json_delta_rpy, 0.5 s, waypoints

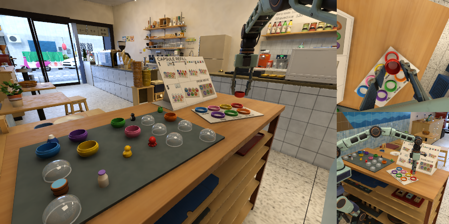R 470 -511 98, 0 0 -100, -85 -53 0, 51. Base. Camera 135 304 272, 69 -63 -35, -67 -74 1

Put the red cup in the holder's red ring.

{"arm": {"position": {"x": 1.6, "y": -7.8, "z": -6.2}, "rotation": {"roll": -0.6, "pitch": -0.2, "yaw": 0.0}, "grip": 0.35}, "base": {"forward": -0.2, "left": 0.0, "turn_left": 0.0}}
